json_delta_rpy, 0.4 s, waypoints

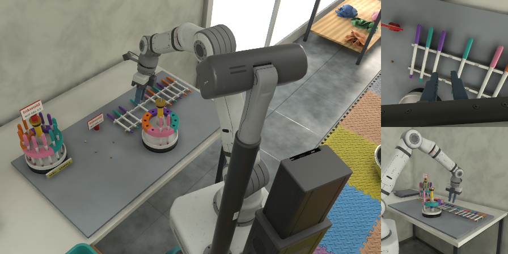R 577 156 94, -5 25 -97, 68 -70 -22, 22. Base. Camera -465 499 1033, 62 -35 -70, -43 -90 6

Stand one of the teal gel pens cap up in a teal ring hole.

{"arm": {"position": {"x": 32.1, "y": 82.2, "z": -29.5}, "rotation": {"roll": -23.2, "pitch": 9.4, "yaw": -16.9}}}
